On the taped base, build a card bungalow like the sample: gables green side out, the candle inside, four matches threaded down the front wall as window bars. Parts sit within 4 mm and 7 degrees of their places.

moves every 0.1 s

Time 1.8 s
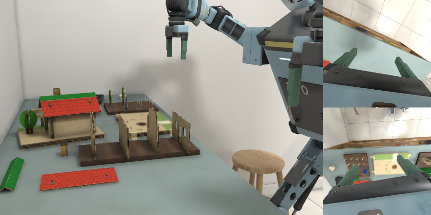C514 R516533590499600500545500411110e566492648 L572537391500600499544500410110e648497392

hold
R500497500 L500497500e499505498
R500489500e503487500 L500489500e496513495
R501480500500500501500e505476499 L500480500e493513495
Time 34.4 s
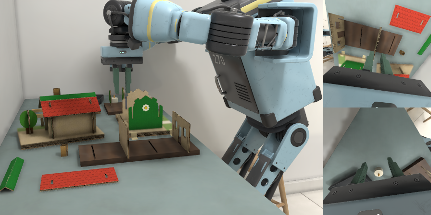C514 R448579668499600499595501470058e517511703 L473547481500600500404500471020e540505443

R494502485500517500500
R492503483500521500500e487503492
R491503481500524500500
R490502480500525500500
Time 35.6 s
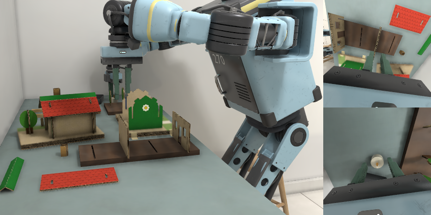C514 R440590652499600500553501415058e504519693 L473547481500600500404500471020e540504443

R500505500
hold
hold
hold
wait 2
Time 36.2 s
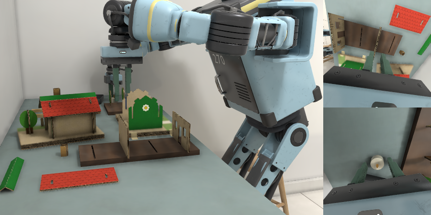C514 R440592652498600500552501415058e504520693 L473547481500600500404500471020e540504443

R500500500500500500497
hold
R500500500500500500497
hold
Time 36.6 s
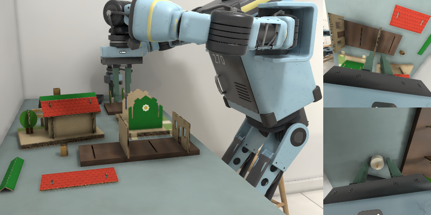C514 R440592652498600500552501415052e504520693 L473547480500600500404500471020e540504443

R500500500499500500497
hold
R500500500500500500497
hold
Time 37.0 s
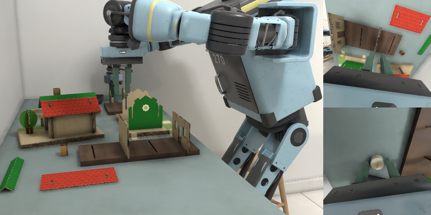C514 R440592652498600499552500415046e505520693 L473547481500600500404500471020e540504443

R500500500500500500497
hold
R500500500500500500497
hold
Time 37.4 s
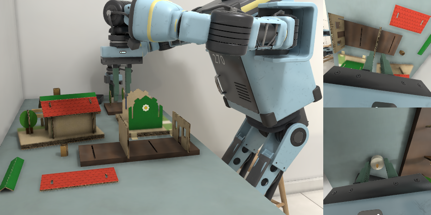C514 R440592652499600499552500415040e505520693 L473547481500600500404500471020e540504443

R500500500500500500497
hold
R500500500500500500497
hold
R500500500500500500497
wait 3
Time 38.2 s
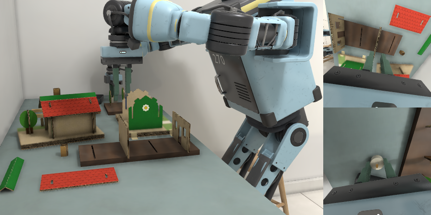C514 R440592652499600499552500415036e505520693 L473547481500600500404500471020e540504443

R500492500
R500482498
R503471493e499489502
R506464485500501500500e498488501
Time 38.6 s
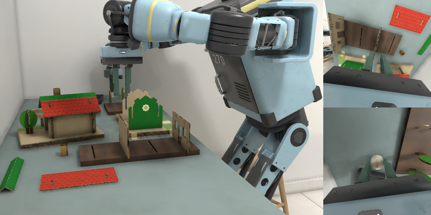C514 R441582650498600500552501415036e505517694 L473547481500600500404500471020e540504443

R509457474500502500500e495489498
R512454465500502499500
R516457457500503499500
R518462452500504500500
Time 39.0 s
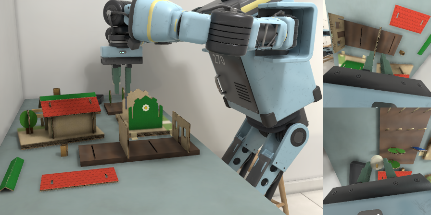C514 R447564634498600500549501413036e502513692 L473547481500600500404500471020e540505443

R519470447500504500500
R520478445500503499500
R521485443500504499500e473499470
R522488440500504500500e472498465
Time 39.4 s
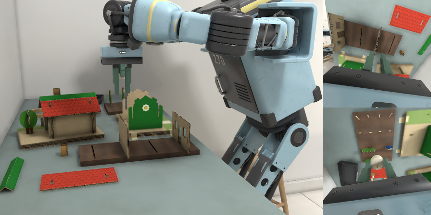C514 R457555610499600500543500410036e491513681 L473547481500600500404500471020e540505443

R523490440500504500500e472500460
R522491441500504500500e474500456
R522492441500504500500e476495454
R522491441500505500500e478487451
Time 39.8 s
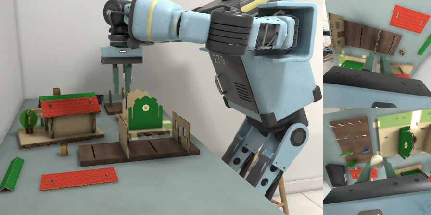C514 R467550584498600500538501408036e480512662 L473547481500600500404500471020e540504443

R522492441500505500500e481488448
R522494441499504500500e485493445
R522504442499504500500e490500445
R520516447500504500500
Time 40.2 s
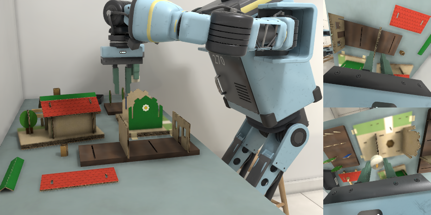C514 R477550559499600500532500405036e473509638 L473547480500600500404500471020e540505443

R515534458500503500500
R511550471
R506554483499501501500
R504550489
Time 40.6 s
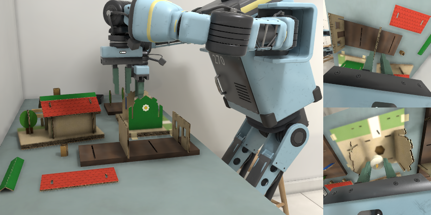C514 R481570548499600500529500404036e474519625 L473547481500600500404500471020e540505443

R502541494e504519496
R501532497e504513498
R500524499
R500516500
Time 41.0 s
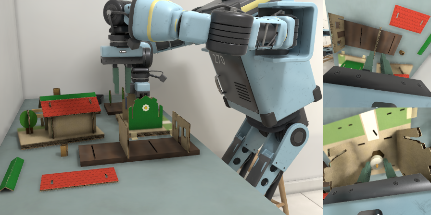C514 R482583546499600500529500404036e476525623 L473547480500600500404500471020e540504443

R500509500
R500504500
R500502500
hold
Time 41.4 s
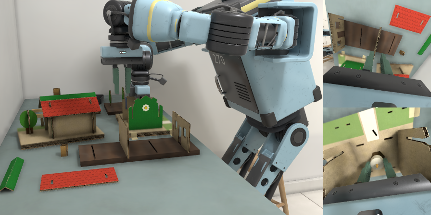C514 R482585546498600499529500404036e476527623 L473547480500600500404500471020e540504443

hold
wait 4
R503500500499501499500
R506500499
R505501499499501499500
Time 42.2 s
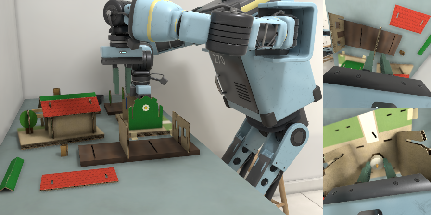C514 R483585546499600498528499404036e476528624 L473547481500600500404500471020e540504443

R502502499
R500502500
hold
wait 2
R500503500
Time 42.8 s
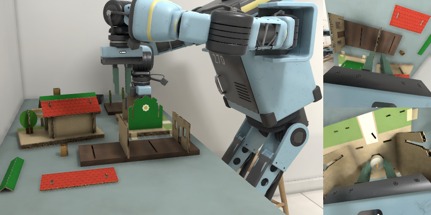C514 R484586546500600498528498404036e476528624 L473547481500600500404500471020e540504443

R500505500
R500506500
R500505500
R500505500
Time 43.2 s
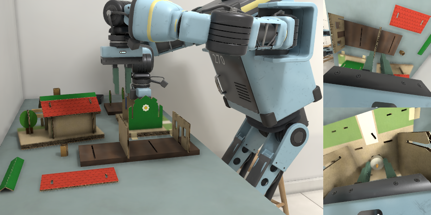C514 R484588546500600498528498404036e477529624 L473547481500600500404500471020e540504443

R499505500
R500506500
R500506500
hold
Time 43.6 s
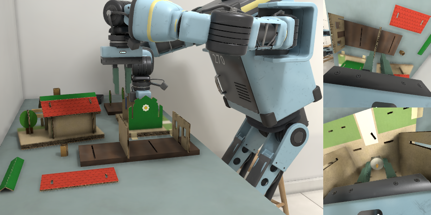C514 R484590546500600498528498404036e477530624 L473547481500600500404500471020e540504443

R500500500
hold
hold
hold
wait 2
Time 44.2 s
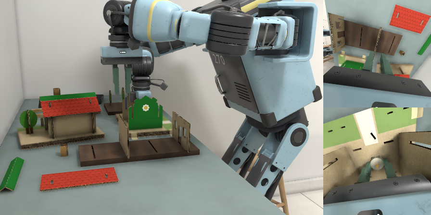C514 R484590545500600498528498404036e477530624 L473547481500600500404500471020e540504443

R500500500500500500511
hold
hold
hold
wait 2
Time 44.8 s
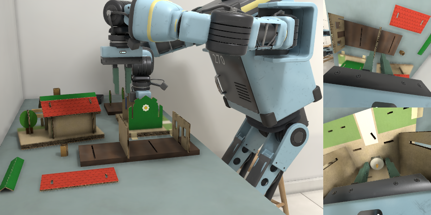C514 R484590545500600498528498404047e477530624 L473547481500600500404500471020e540504443

R500492500 L500511501
R500482500 L500522501
R499471501500499500500 L501530501
R499462502500498500500 L500533501
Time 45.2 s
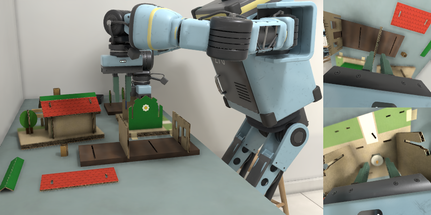C514 R483583546500600498528498404047e476527624 L473555481500600500404500471020e540508443

R500451507500494500500 L500535501500500501500
R499445512500491499500e493469509 L500534502
R498448517500487499500 L501529502
R498456523501482499500 L501524501e501508501
